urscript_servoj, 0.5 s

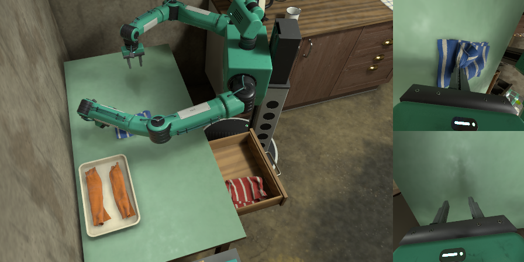R joints 91 24 -79 88 91 -102 -46, 622 -81 934, -1 -1 -100, 94 34 -1, 48. L joints 87 29 -94 52 119 -111 -43, 660 252 840, -58 -22 -79, -74 -26 62, 2. Torso joints 499. Base. Camera 278 1251 2139, 0 -60 -80, -100 -3 2
servoj([1.5949, 0.4274, -1.3822, 1.5429, 1.5875, -1.7778, -0.7953]) # right
rq_move(143) # right
servoj([1.5259, 0.5046, -1.6350, 0.9148, 2.0705, -1.9428, -0.7486]) # left
rq_move(250) # left
set_torso([0.499])
set_base([0.000, 0.000, 0.0000])

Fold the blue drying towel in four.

servoj([1.5926, 0.4278, -1.3835, 1.5450, 1.5852, -1.7752, -0.7941]) # right
servoj([1.5809, 0.3563, -1.9761, 0.6194, 2.3498, -1.9920, -0.9583]) # left
set_torso([0.501])
set_base([0.000, 0.000, 0.0001])
